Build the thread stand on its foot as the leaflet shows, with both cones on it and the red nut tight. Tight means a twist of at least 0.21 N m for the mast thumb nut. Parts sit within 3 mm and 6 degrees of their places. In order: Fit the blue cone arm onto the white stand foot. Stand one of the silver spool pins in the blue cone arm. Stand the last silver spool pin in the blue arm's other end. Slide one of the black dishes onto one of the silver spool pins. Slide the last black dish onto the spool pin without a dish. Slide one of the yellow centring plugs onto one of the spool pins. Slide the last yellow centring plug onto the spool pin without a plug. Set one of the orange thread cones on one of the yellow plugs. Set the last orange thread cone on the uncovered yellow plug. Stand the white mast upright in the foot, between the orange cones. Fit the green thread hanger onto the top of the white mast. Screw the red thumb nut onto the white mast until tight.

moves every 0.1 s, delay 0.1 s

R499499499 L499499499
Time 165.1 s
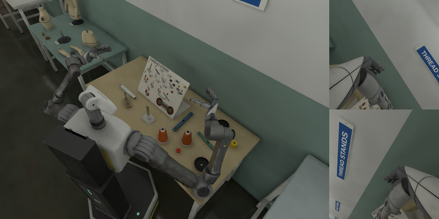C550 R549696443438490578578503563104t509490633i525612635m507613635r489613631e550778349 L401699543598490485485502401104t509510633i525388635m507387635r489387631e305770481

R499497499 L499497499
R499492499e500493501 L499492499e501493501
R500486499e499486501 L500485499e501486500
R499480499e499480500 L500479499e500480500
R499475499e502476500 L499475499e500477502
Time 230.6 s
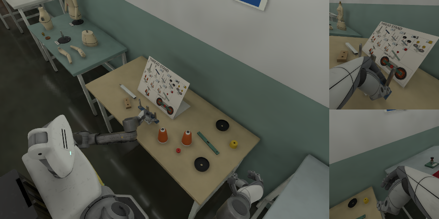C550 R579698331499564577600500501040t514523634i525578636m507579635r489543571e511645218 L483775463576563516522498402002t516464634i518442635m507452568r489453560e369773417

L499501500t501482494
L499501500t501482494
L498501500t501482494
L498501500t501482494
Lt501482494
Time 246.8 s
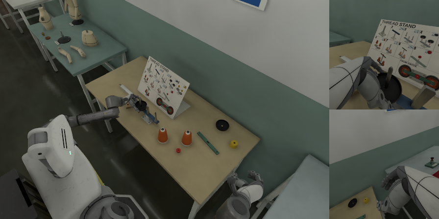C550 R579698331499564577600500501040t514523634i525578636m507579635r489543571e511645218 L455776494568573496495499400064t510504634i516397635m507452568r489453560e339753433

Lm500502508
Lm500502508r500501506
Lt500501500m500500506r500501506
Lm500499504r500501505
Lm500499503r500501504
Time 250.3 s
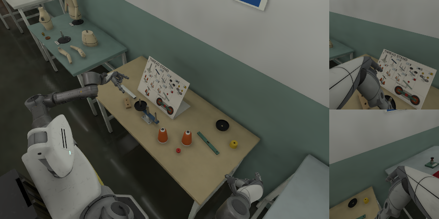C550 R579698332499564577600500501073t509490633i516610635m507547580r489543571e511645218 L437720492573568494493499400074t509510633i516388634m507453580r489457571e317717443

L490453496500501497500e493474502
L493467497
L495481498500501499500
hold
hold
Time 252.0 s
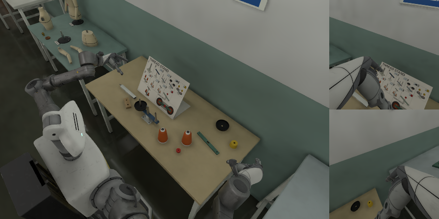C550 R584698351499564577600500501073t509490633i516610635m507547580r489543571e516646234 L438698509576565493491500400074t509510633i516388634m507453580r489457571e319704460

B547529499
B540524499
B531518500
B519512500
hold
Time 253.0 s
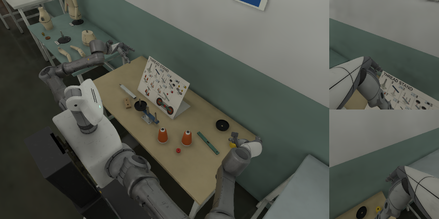C550 R591698374499564577600500501073t509490633i516610635m507547580r489543571e523645262 L445697533576564493490500400074t509510633i516388634m507453580r489457571e327704489

hold
hold
hold
hold
R500505504
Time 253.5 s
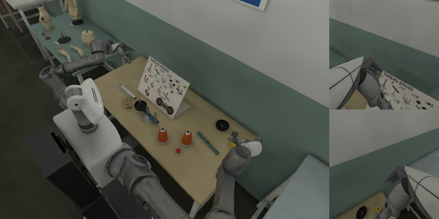C550 R591698375499564577600500501073t509490633i516610635m507547580r489543571e523645262 L446698534576564492490500400074t509510633i516388634m507453580r489457571e327704489

R501511509
R502521519499499500500
R503531528
R504538536498499500500
R505540539
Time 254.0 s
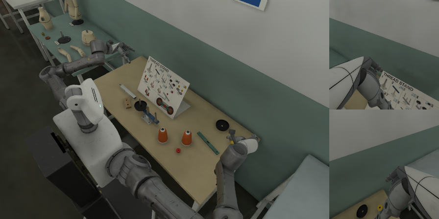C550 R593709385498565576600500502073t509490633i516610635m507547580r489543571e534655265 L446698534576565492491500400074t509510633i516388634m507453580r489457571e327704489

R505541540498500499500
R504541540498499499500
R503540540498499500500
R503541540498499500500e524546538
R504541540e520544540
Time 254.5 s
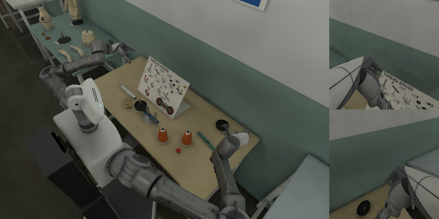C550 R595730405497568573600500504073t509490633i516610635m507547580r489543571e553683281 L446698534576565492490500400074t509510633i516388634m507453580r489457571e327704489

R505541540498500499500e516543541
R505541540498500499500e512542542
R504541540498499499500e509539545
R505541540e505537544
R505541539498499500500
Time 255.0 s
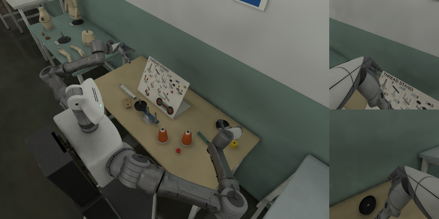C550 R598755430496571570600500506073t509490633i516610635m507547580r489543571e561705304 L446698534576565492491500400074t509510633i516388634m507453580r489457571e327704489

R505541539
R505541539498500499500
R505540537498500499500e493528547
R505536534499500499500e492523544
R504526526499500499500e492518535
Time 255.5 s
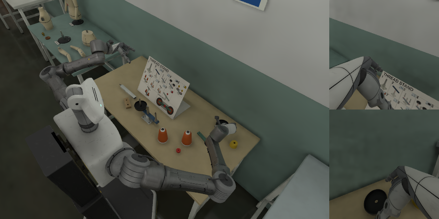C550 R601776449494574568600500508073t509490633i516610635m507547580r489543571e560723328 L446698535576565493491500400074t509510633i516388634m507453580r489457571e327704489

R503516516
R502506506
hold
R500499498500500500500
hold
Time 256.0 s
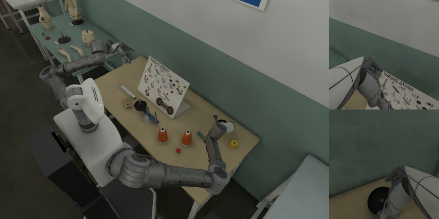C550 R602784458495574567600500508073t509490633i516610635m507547580r489543571e557728338 L446698534576564492490500400074t509510633i516388634m507453580r489457571e327705489

hold
hold
hold
R501499499
R501498499
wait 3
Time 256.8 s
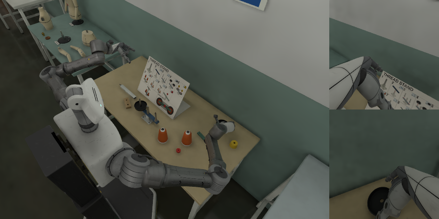C550 R602784458495574567600500508073t509490633i516610635m507547580r489543571e558728338 L446698535576564492490499400074t509510633i516388634m507453580r489457571e327705489

R500503500
R500508501
R500513502
R500515503
R500513503
R500509502
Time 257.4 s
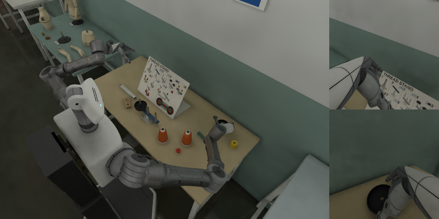C550 R602789459494574566600500508073t509490633i516610635m507547580r489543571e556732341 L446698535576564492491499400074t509510633i516388634m507453580r489457571e327705489

R500504500
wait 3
Rt501507501i500497501
Rt501508501i500496501
Ri500496500
Rt501506500i500497499
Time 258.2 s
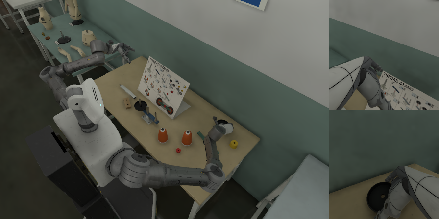C550 R602792460495574567600500508067t509495633i516607636m507547580r489543571e554734342 L446698535576564492490499400074t509510633i516388634m507453580r489457571e327705489

Rt501505500i500497499
Rt501506500i500495500
Rt500505501i500495501
Rt500511501i500488502m500500497r500501498
Rt501518501i501481502r500500497
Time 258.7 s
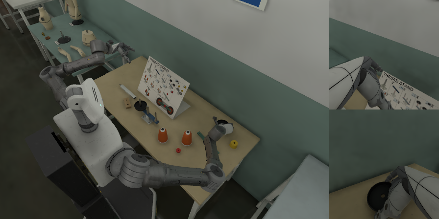C550 R602792460494574567600500508061t510499633i516604635m507547580r489543571e554733342 L446698535576564492490499400074t509510633i516388634m507453580r489457571e327705489

Rt501520501i501481502m500500496r500500497
Rt501521501m500500497r500500497
Rt501521501m500500497r500500497
Rt500521501i500482501m500500497r500500497
Rt500521501m500500497r500501497
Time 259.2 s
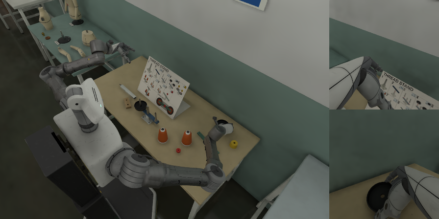C550 R602792460494574567600500508059t510499634i517602636m507547575r489544566e554733342 L446698535576564492490499400074t509510633i516388634m507453580r489457571e327705489

Rt501520501m500500497r500501497
Rt501520501m500500497r500501497
Rt501521501m500500497
Rt501521501m500500497r500501498
Rt501521501m500501498
R500497499t501521501r500502499
R500493499t500521501i501482501m500501499
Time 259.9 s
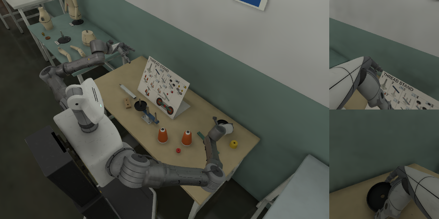C550 R602792460494574567600500508060t510499634i516602636m507548569r489545561e554733342 L446698535576564492490499400074t509510633i516388634m507453580r489457571e327705489

R498484499501499500500t500521501e506489498
R495474499t500521501e509482495
R488464498500497500500t500520500e512478491
R479456499500495500500t500520500e513473488
R472451499500493500500t500520500e514469489
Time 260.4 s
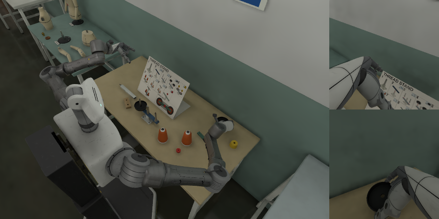C550 R600782460493574567599500510060t510500634i516602636m507549568r489547560e558727339 L446698535576564492490499400074t509510633i516388634m507453580r489457571e327705488

R467448499500492500500t500520501e513467489
R461453499500491500500t500520501e510471490
R455461500500489500500t500520501e507477493
R449470500500487501500t500520501e505482495
R444477500500486501500t500520500e504486497
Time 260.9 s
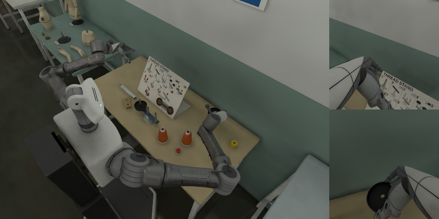C550 R580757460484574565597499525060t510500634i517602636m507549568r489547560e564712332 L446698535576564492490500400074t509510633i516388634m507453580r489457571e327704489

R441480500500486500500t500520500e503488501
R439482500500485500500t500520500
R439482500500485501500t500520501
R439482500500485501500t500520501
R439482500500485500500t500520501e502490513
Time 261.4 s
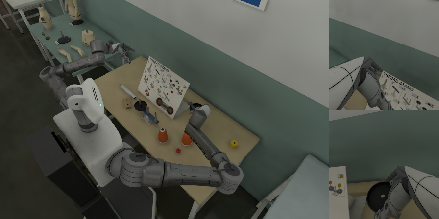C550 R548747460468574559588499548060t510500634i517602636m507549568r489547560e565706332 L446698535576564492490499400074t509510633i516388634m507453580r489457571e327705489

R439482501500485500500t500520501
R440482501500485501500t500520501
R440483500500485501500t500520501
R441490500500486500500t500520500e498496526
R445502500500487500500t500520500
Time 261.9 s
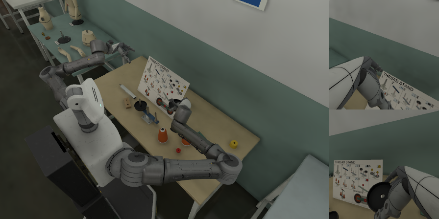C550 R515737461454574549572499570060t510499634i517602636m507549568r489547560e565703342 L446698535576564492491499400074t509510633i516388634m507453580r489457571e327705489

R450516500500488500500t500520500
R455530500500489501500t500520501
R464531500500491501500t500520501
R475524499500494500500t500520501e491520511
R485514499500497500500t500520501e495510507
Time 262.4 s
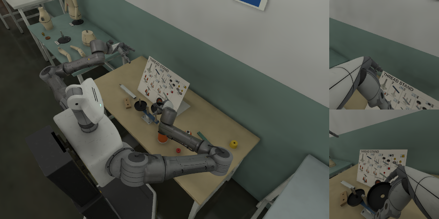C550 R489747461445574538556500583060t510499634i517602636m507549568r489547560e561714354 L446698535576565492491499400074t509510633i516388634m507453580r489457571e327704489

Rt500520501
Rt500520501
R500499498t500521500
Rt500520500
Rt500520500
Rt500520501
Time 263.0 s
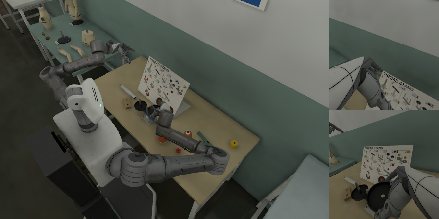C550 R485751461444574536554500584060t510500634i517602636m507549568r489547560e559717355 L446698535576564492490499400074t509510633i516388634m507453580r489457571e327704489

Rt500520501
Rt500520501
R501500499t500520501
R501503500500500501500t500520500
R502506500t500520500
R502508500500500501500t500520500
R501510500t500520501
R500510499t500520501
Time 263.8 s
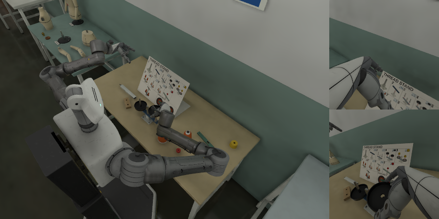C550 R486754462443574536554501584060t510500634i517602636m507549568r489547560e559718355 L446698535576564492490499400074t509510633i516388634m507453580r489457571e327704489

R500514498t500520501
R500521499t500520501
R500527499t500520500e493518496
R500530499t500520500e492519495
R500528499t500520500e491521494
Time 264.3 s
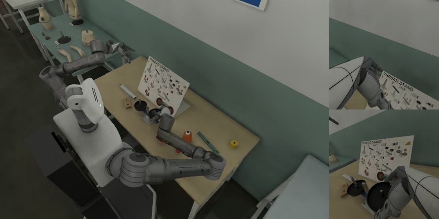C550 R486764462443574536553501584060t510500634i517602636m507549568r489547560e556726353 L446698535576564492490499400074t509510633i516388634m507453580r489457571e327704489

R500525498t500520501e492518494
R500518498t500520501
R500510499t500520501
R500504499t500520501
R500501499t500520501
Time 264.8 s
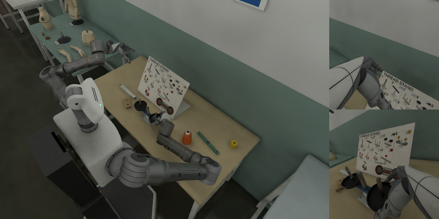C550 R486776462443574536554501584060t510500634i517602636m507549568r489547560e552734350 L446698535576564492490500400074t509510633i516388634m507453580r489457571e327704489

Rt500520500
Rt500520500
Rt500520500
Rt500520501
Rt500520501
Rt500520501
Rt500520501
Rt500510501i500491501
Rt500500499i500499500
Rt500499500i500501500
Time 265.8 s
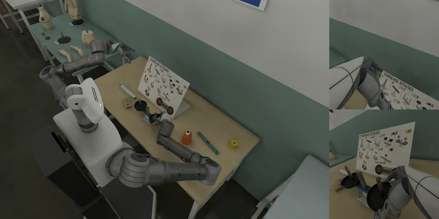C550 R486776462443574536554501584060t510499634i517602636m507549568r489547560e552734350 L446698535576564492490499400074t509510633i516388634m507453580r489457571e327704489

hold
Rt500500501i500501500
Rt500499500
Rt499495500i500505500m500500501
Rt499493499i500507499m500499506r500498505
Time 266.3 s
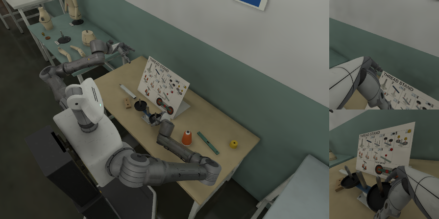C550 R486776462443574536554501584064t510497634i516605635m507549568r489547560e552734350 L446698535576564492490499400074t509510633i516388634m507453580r489457571e327704489

Rm500498508
Ri500502499m500498508r500499506
Rm500500506r500499506
Ri500503499m500501504r500499505
Rm500501503r500499504
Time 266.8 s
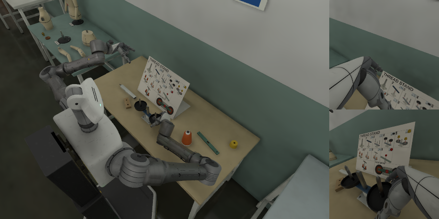C550 R486776462443574536554501584071t509490633i516608636m507547578r489544569e552734350 L446698535576564492490499400074t509510633i516388634m507453580r489457571e327704489

hold
hold
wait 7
R502495497
R505491495
R509486493
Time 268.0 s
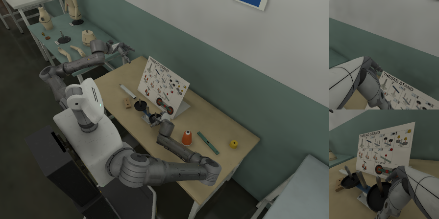C550 R486776462443574536554501584073t509490633i516610635m507547580r489544571e553734350 L446698535576564492490499400074t509510633i516388634m507453580r489457571e327704489

R512481492
R518479491
R523480492500502501500e513477488
R534484496501506501500e511480486
R545489500501510500500
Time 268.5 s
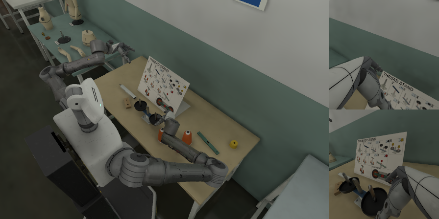C550 R494767458443573537555501584073t509490633i516610635m507547580r489544571e558725344 L446698535576564492490499400074t509510633i516388634m507453580r489457571e327704489

R553491503500512500500
R556493503500514500500
R558495501501514500500e503494484
R558498497501514500500e502496483
R557501489501515500500e501498480
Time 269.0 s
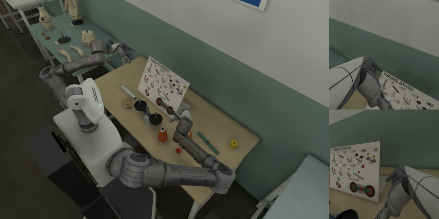C550 R523762460452573549572501569073t509490633i516610635m507547580r489544571e562719335 L446698535576564492490499400074t509510633i516388634m507453580r489457571e327704489

R557504483501516500500e499502476
R556506479501516499500e498502476
R556507478501515499500
R556508478500515500500
R556507478500516500500
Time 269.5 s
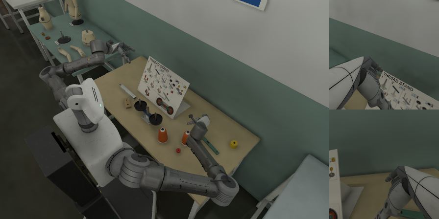C550 R552764453466572560587500549073t509490633i516610635m507547580r489544571e561718322 L446698534576564492490500400074t509510633i516388634m507453580r489457571e327705489

R555506478501516500500e497503486
R555507478501515500500e498501489
R554508477501515500500e497504491
R551510475501516499500e496507492
R546514470500517499500
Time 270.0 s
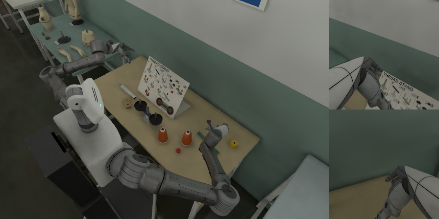C550 R586769441485571569598501520073t509490633i516610635m507547580r489544571e560719314 L446698534576564492490499400074t509510633i516388634m507453580r489457571e327705489

R541517465500517500500
R536520463501517500500e491514488
R532520465501516500500e492514491
R524516473500512499500e494511494
R514510483500508499500
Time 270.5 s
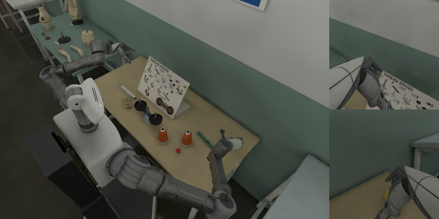C550 R609779423507571571599501490073t509490633i516610635m507547580r489544571e556725307 L446698534576564492490500400074t509510633i516388634m507453580r489457571e327705489

R507504492
hold
hold
R499499499
hold
hold
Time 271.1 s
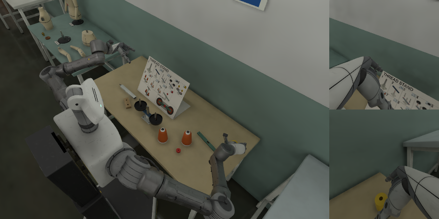C550 R613782418512571570599500483073t509490633i516610635m507547580r489544571e555727306 L446698534576565492490500400074t509510633i516388634m507453580r489457571e327705489

R499503499500501500500t501506501i500497501
R498507500t501508501i500496501
R498512503i500496500
R499515505t501505500i500497500
R500513504t501504500i500497499
R500509503t501504500i500496500
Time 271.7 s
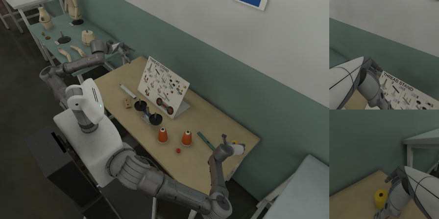C550 R613787420513571570598500482062t510498634i517605636m507547580r489544571e554731308 L446698534576565492490500400074t509510633i516388634m507453580r489457571e327705489

R500504501t501505500i500496500
Rt501505500i500495500
Rt501505500i500495500
Rt501505500i500496500
Rt501505500i500495500
Rt501505500i500495500
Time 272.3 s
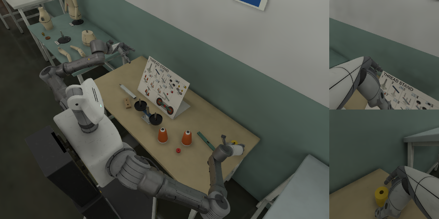C550 R613789421513571570598500482049t511507634i517597636m507547580r489544571e553733310 L446698534576565492490500400074t509510633i516388634m507453580r489457571e327705489

Rt501504500i500495500
Rt501504500i500495500
Rt501504500i500495500
Ri500495500
Ri499495500
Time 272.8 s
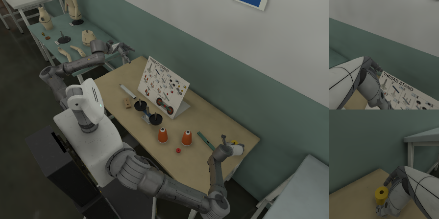C550 R613789421513571570598500482038t513514634i517589636m507547580r489544571e553733310 L446698534576564492490500400074t509510633i516388634m507453580r489457571e327705489

Rt500501500i499495500
Rt500501500i500495500
Rt500502500i500495500
Rt500503500i500494500
Rt500503500i500494500
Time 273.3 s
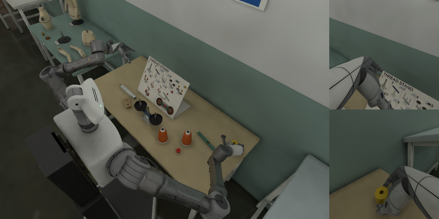C550 R613789421513571570598500482033t513516634i516582636m507547580r489544571e553733310 L446698534576564492490500400074t509510633i516388634m507453580r489457571e327705489

Rt500503500i500494500
Rt501504500i500494500
Rt500499500i500498499
Rt500506499i501493498m500500499r500500499
Rt501513498i502487497m500500496r500500497
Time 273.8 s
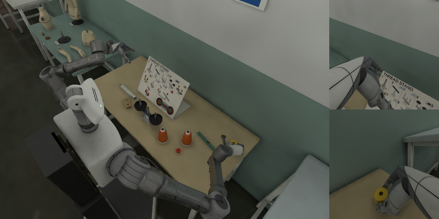C550 R613789421513571570598500482027t513518634i516575636m507547580r489544571e553733310 L446698534576564492490500400074t509510633i516388634m507453580r489457571e327705489

Rt501519497i502484496
Rt501518497m500500497r500500497
Rt502519497i502483496m500500497r500500497
Rt501518497m500500497r500500497
Rt501518497m500500497r500500497
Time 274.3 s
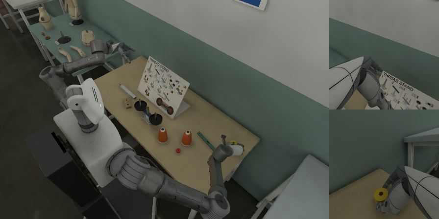C550 R613789421513571570598500482025t514520634i517574635m507547575r489544567e553733310 L446698534576564492490500400074t509510633i516388634m507453580r489457571e327705489

Rt501518497m500500497r500501497
R500495499t501518497m500500497r500501497
R499489500t501518497m500500497r500501497
R495481501500499500500t502518496m500500497r500501497e506486498
R489474503500498500500t502518496m500501497e508482496
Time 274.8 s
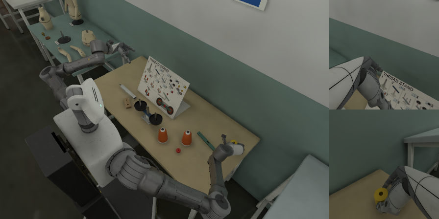C550 R613787421513571570598500482025t514520634i517574636m507548570r489545562e553732309 L446698534576565492490500400074t509510633i516388634m507453580r489457571e327705489

R476469507500495500500t502518497r500501499e507482494
R463468511500492500500t501517497e506483493
R455467514500490500500t501517497e506483496
R450468515500489501500t502518497i502483495
R447471517500488501500t502518497
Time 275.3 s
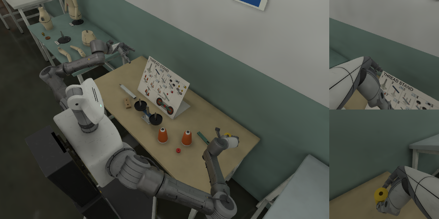C550 R598772426506571571600500492025t514520634i517574636m507548568r489546560e557723306 L446698534576565492490500400074t509510633i516388634m507453580r489457571e327705489

R446476517500488500500t502518497e504493506
R444481518500488500500t502518497e504496509
R443483519500487500500t502518497e504499513
R442484519500487501500t502518497e504501516
R443483518500487501500t502518497e504501519
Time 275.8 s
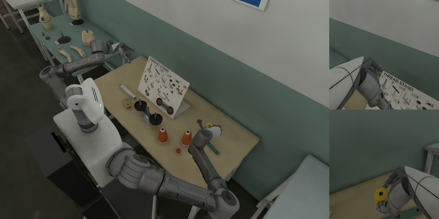C550 R571760434492571570599500512025t514520634i517574635m507548568r489546560e559720309 L446698534576565492490500400074t509510633i516388634m507453580r489457571e327704489

R442484518500487500500t502518497e503503523
R443484518501487500500t502518497e502505526
R443484518500487501500t502518497e502504530
R443484518500487501500t502518497e502503534
R443484519500487500500t502518497e501502538
